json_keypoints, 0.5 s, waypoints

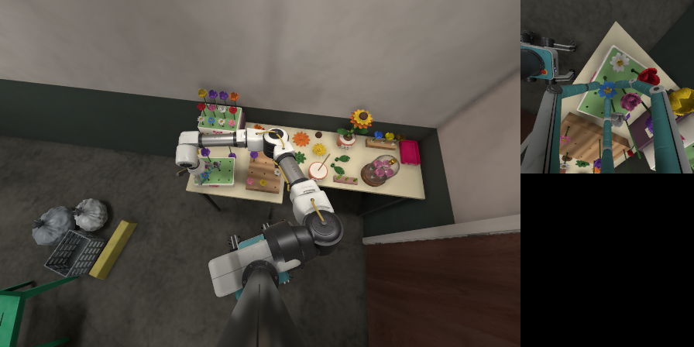R 498 122 141, 10 -3 -99, 94 -33 11, 33, tips 0 -22 199, 21 12 199, -20 12 199. Base. Camera 31 -23 1176, 34 -12 -93, -34 -94 0
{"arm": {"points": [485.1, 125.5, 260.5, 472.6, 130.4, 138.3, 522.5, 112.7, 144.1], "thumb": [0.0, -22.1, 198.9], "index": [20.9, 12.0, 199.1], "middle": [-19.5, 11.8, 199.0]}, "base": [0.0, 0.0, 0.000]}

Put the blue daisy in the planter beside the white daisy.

{"arm": {"points": [485.1, 125.4, 230.9, 479.6, 127.6, 109.5, 515.2, 115.1, 113.6], "thumb": [0.0, -12.1, 196.3], "index": [4.9, 2.0, 193.1], "middle": [-4.7, 3.7, 194.2]}, "base": [0.0, 0.1, 0.000]}
